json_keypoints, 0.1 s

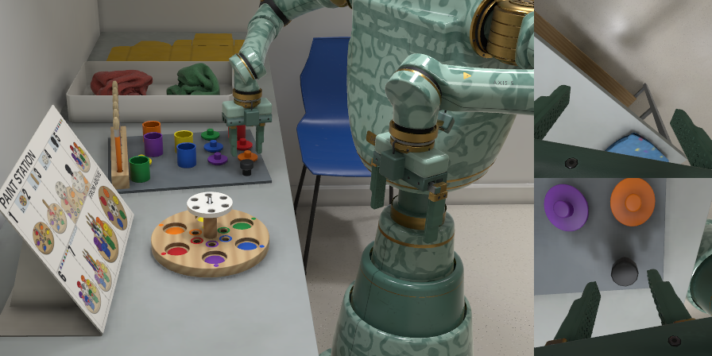R 263 -333 75, 2 0 -100, -97 23 -2, 52. L 409 370 272, 1 0 -100, 0 100 0, 110. Base. Camera 1136 1109 843, -49 -75 -45, -84 54 1
{"right": {"points": [261.0, -333.2, 195.4, 298.2, -341.4, 76.0, 227.8, -324.6, 74.9]}, "left": {"points": [408.3, 370.2, 392.0, 409.5, 434.9, 271.8, 409.4, 304.9, 272.2]}, "base": [0.0, 0.0, 0.000]}

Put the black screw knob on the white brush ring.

{"right": {"points": [259.0, -332.9, 177.1, 296.2, -341.1, 57.7, 225.9, -324.3, 56.5]}, "left": {"points": [408.6, 370.1, 391.9, 409.6, 434.8, 271.7, 409.6, 304.8, 272.1]}, "base": [0.1, -0.1, 0.000]}
